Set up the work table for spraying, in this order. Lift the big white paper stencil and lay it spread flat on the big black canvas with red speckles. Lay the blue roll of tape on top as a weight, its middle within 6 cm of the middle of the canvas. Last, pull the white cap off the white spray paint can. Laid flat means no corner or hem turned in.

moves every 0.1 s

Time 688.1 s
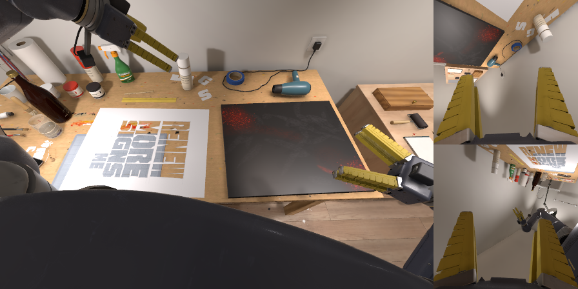C559 R579594301424507565436512424110e603650204 L459564359544573552433488574110e354556322 E515559

R500500500500500500460 L500500500500500500460
R499500501500499502460 L496499501500501500460
R498500501499497506460 L489498503500502499460
R495500503498493514500 L475498505499504497460
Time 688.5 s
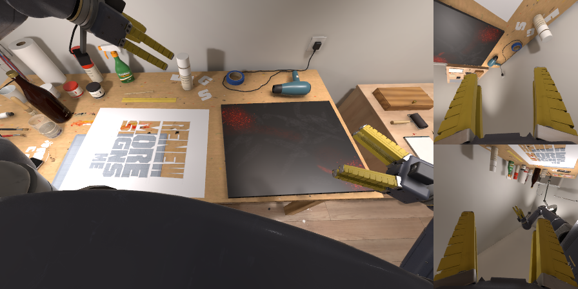C559 R578594301422503563438508422102e602650204 L456563359546573551435488575094e352556320 E515559

R492501504497489522460 L461497508499507494462
R490501505496488526465 L454496509501507490500
R490501505496488525500e468514517 L456496509502505487500
R491500505496488524500e468512518 L458496508503504485500e474465422
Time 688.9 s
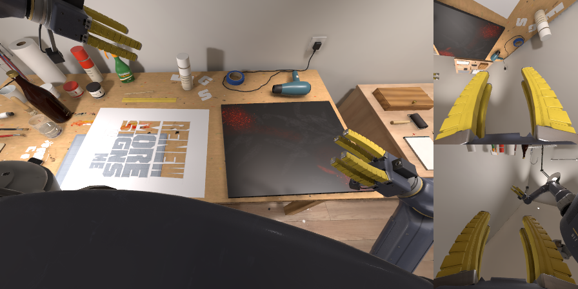C559 R574594303416477549454483413062e591655210 L438562363560565547441497580062e336548291 E515559

R491501505496488523500e467511516 L458497509504502482500e482474430
R490501505495489523500 L458498508507499480500e488486437
R491501505495489523500 L458500508508496478500e492497446
R491501506495489523500 L460501508508495479500
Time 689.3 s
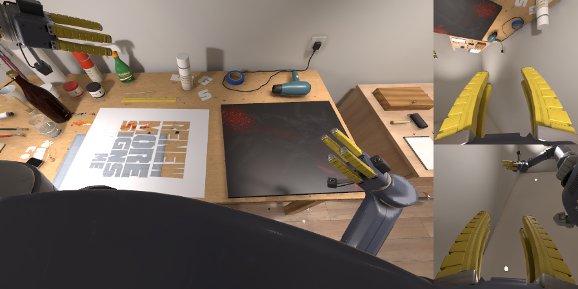C559 R571595305421452538477465409062e577660217 L421562366574541553440506579062e331541265 E515559

R492502505495490520500 L466502507508494481500
R493502504495491518500 L471503506507493483500
R493501504495491517500 L474503505506492484500
R493501505495491517500 L474504504506492485500
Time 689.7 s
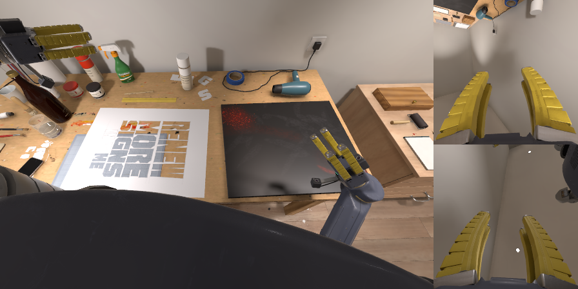C559 R567595307432434532500456410062e564661220 L409563369575517564434514574062e330551253 E515559

R492502505495491518500 L472505504506490484500
R491502506494490519500 L470507504506488483500
R490502506493489520500 L470509504505487482500
R488503508490487523500e456497502 L465512504504484480500
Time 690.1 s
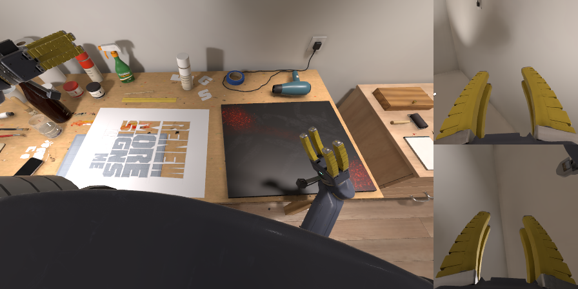C559 R564596309445422530523452415062e551662221 L398565370567497575428524565062e332570244 E515559

R485504510486483528500e452495495 L457517504501478476500
R480505512483480530500e467496480 L451525504498474473500
R477508515480478530500e488497466 L450533502494472473500
R473511517476478527500e492496463 L451539500489472474500
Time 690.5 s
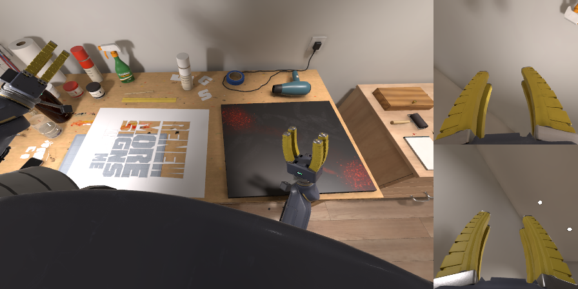C559 R555599315474412540569454444062e537660214 L376577372527481594425557533062e342599234 E515559

R465514521472478522500 L452545498484472475500
R459517524468477515500 L455551497481474475500
R455519526465477507500 L461555494480475476500
R457520524466479502500 L468554492480478477500
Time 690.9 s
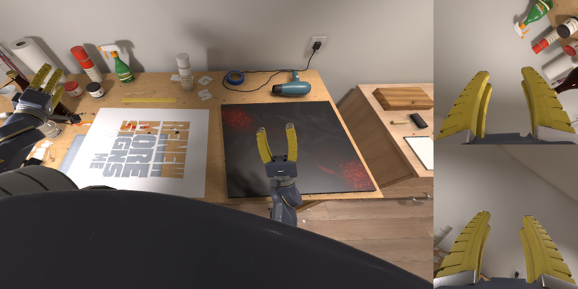C559 R538606326472432568589455491062e538659202 L359599371489504599446584491062e349609229 E515559

R464517519471483500500 L477545493483483480500
R471515515476486499500 L483538494485486482500
R475513513478487499500 L487534494487488483500
R477512512479489500500 L490532494488490484500e499501506
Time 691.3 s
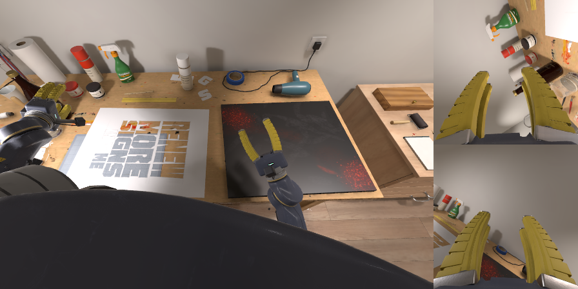C559 R525611332458457580588460525062e566660203 L352615368475528593474590465062e349609230 E515559

R479511510480491501500 L492530495490491485500e500502506
R481513510481491500500e601470563 L493529495491491485500e499501506
R481515511480491500500e575468565 L493529495491491484500e498499507
R473518514477490501500 L494532494490491481500e498499507
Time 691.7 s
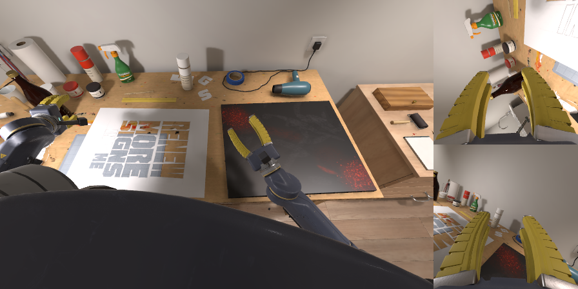C559 R516617337449479583585472545062e604651225 L350627366472546584499588452062e349611232 E515559

R466522517473489502500 L494536493490489477500e498499508
R461526520470489502500 L495539493490488474500e498499508
R457530521466491500500 L496540492490487472500e498499507
R454533522463494498500 L497540492490486470500e498499507
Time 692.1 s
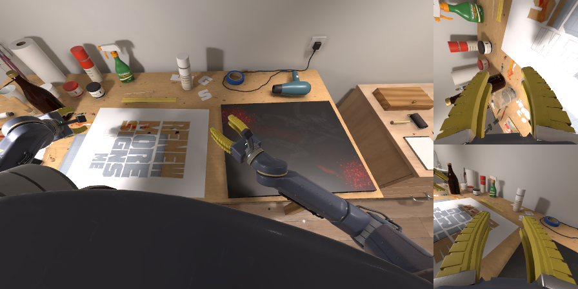C559 R499628345438513578578500562062e611640256 L348644363480566572540573444062e349611235 E515559

R451540522461499494500 L498541492491485468500e498499507
R450546521461504489500 L499540492492484466500e499499506
R453549518465510484500 L500536493493484467500e499501505
R460550516470516480500 L501531495494485468500e500502505
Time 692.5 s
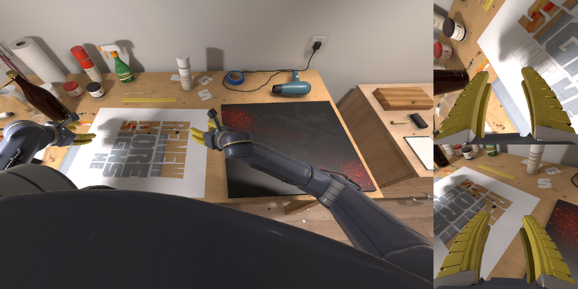C559 R480648354451559564585517550062e591635284 L348660360500579562579538452062e349612237 E515559

R468551511478520480500 L501526496495486471500e501503505
R477552508485523481500 L500523496496486473500e502504504
R486545503492521485500 L500518496497489479500e502504503
R493531500497516490500 L500512498498493486500e502503502
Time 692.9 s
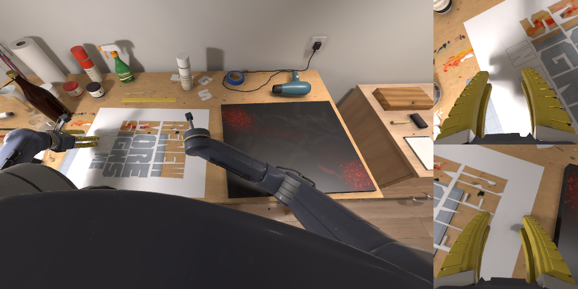C559 R471667357485578560598502521062e559639288 L348669359517579559594505466062e350613239 E515559

R499517499499509496500 L501505499499496492500
R501507499500504499500
L500501500
hold
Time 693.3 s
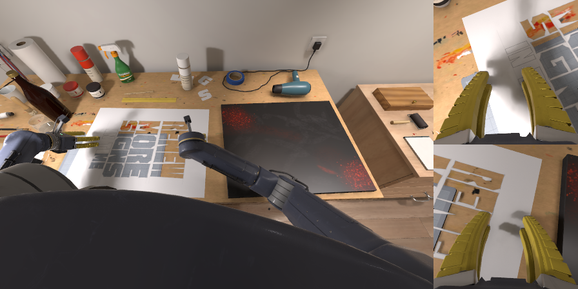C559 R471670357490579561599500515062e553641286 L348670359519578559595500469062e350614239 E515559

hold
L499499499
L497499498499500500500
L494498497498500501500
L490496495497500501500e490485501
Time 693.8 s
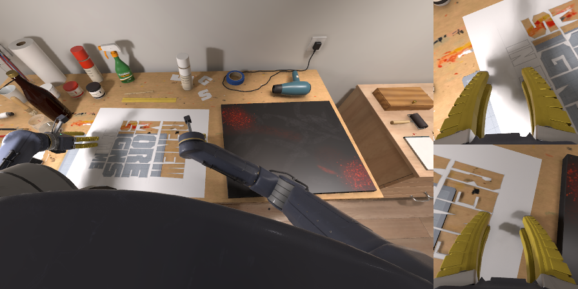C559 R471670357490579561599500516062e553641285 L347669358519579558595500469062e349613239 E515559

L486493494496501501500e485477502
L483491493495501501500e483472503
L481489493494501502500e482468505
L481488493493501502500e480463508
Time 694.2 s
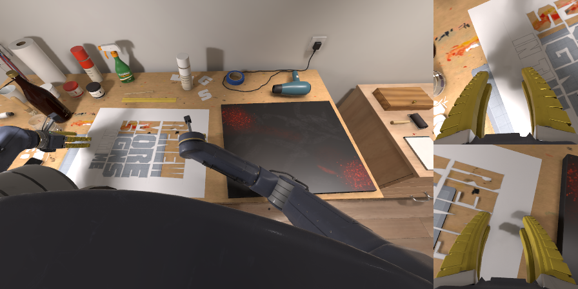C559 R471670357490579561599500516062e553641285 L340666355518583552595500468062e343602240 E515559

L482487495492501502500e480459512
L483485497492501502500e481457516
L486484500491502502500e483456521
L490486502491502501500e485456526
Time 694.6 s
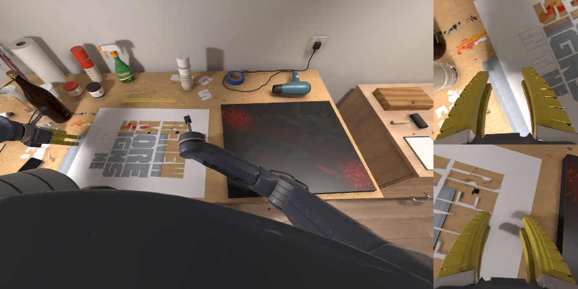C559 R471670357490579561599500516062e553641286 L333660354516589542594499466062e335585246 E515559

L495488506490502501500e488457530
L500490508490502500500e491460534
L504492510490502500500e494463537
L508495511491503500500e498467538
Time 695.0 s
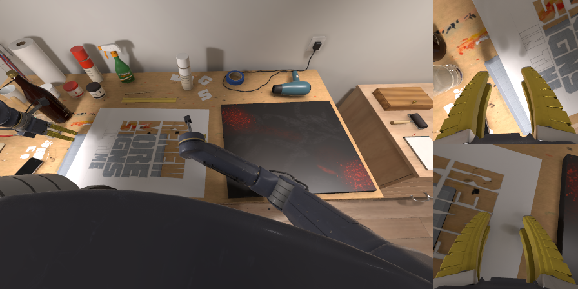C559 R471670357490579561599500515062e553641285 L332655357517594529593494464062e331568260 E515559

L513499511491503500500e501473539
L516502511491502499500e503479538
L517505510492502499500e505483536
L517507510493502499500
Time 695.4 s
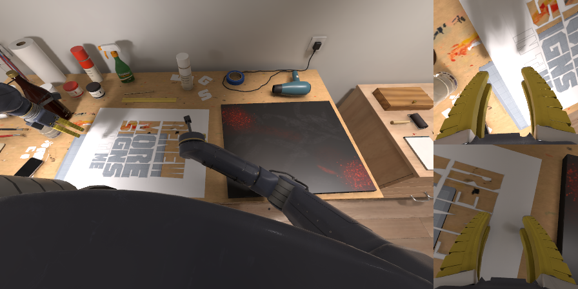C559 R471670357490579561599500515062e553641286 L338656361519597517592489462062e332558275 E515559

L517508508493502499500
L515507506494501499500
L513506504496501499500
L509505503497501499500
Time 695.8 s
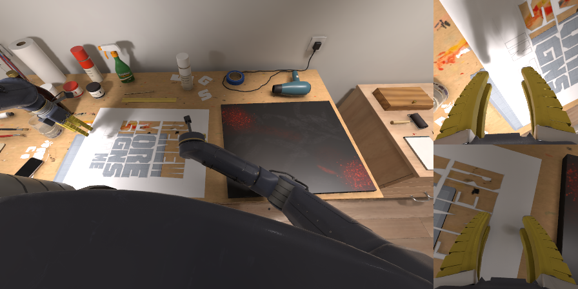C559 R471670357490579561599500515062e553641286 L345659364520598508591485461062e334556286 E515559

L505504502
hold
hold
hold
L500500500 E507496
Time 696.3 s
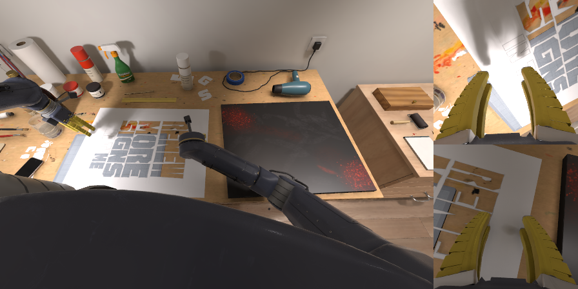C559 R471670357490579561599500516062e553641285 L346660364521598507591483461062e335556288 E515559

E528483
E561463
E595442
E620427
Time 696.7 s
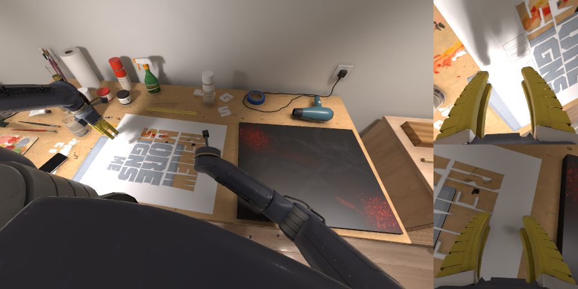C552 R496672358502579562600500496062e562643272 L375662390522598503581483444062e349558317 E527552

E627422
E617428
E590445
hold
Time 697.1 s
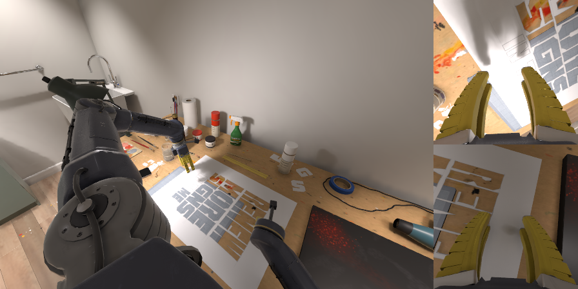C535 R557678340532579553586500448062e574650232 L466669426520598492544483412062e408564374 E555535

hold
hold
hold
hold
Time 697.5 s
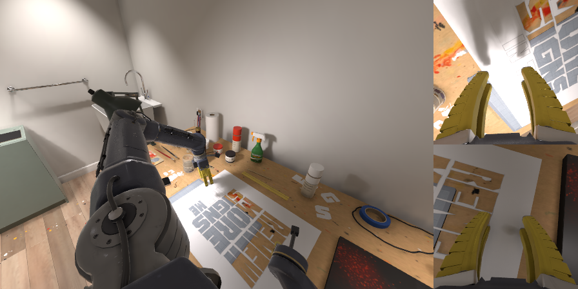C532 R566679334536579550581500441062e574651225 L484670427520598490536483408062e422566381 E560532

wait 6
L499500500500500501500
L499501499
L500501499500500501500
L499501499500500501500
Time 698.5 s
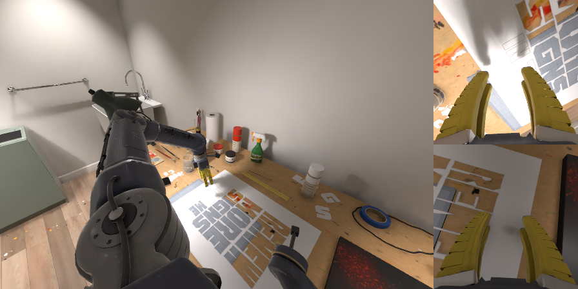C532 R566679334536579550581500441062e574651225 L484670427519598490537484408062e422566381 E560532

L499501499500500501500
L499501499500500502500
L499501498
L499501498501500502500
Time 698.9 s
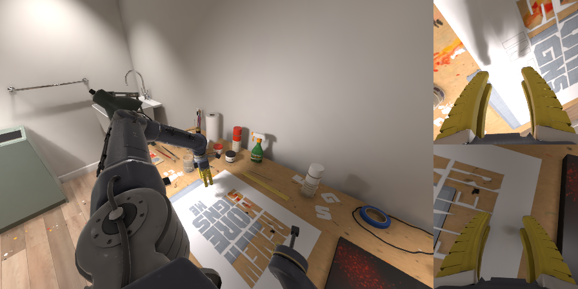C532 R566679334536579550581500441062e574651225 L483670426516598490537485408062e422566381 E560532

L498501498501500502500
L498501498500500502500
L498502498500500502500
L499502499501500503500
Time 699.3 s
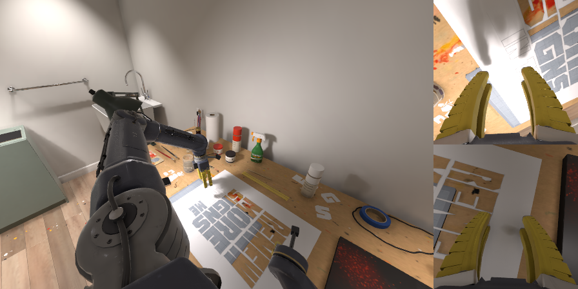C532 R566679334536579550581500441062e574651225 L483671425514599491537487408062e422566381 E560532

L499501499501500503500
L499501498501500503500
L498502498501500503500
L498502498501500503500
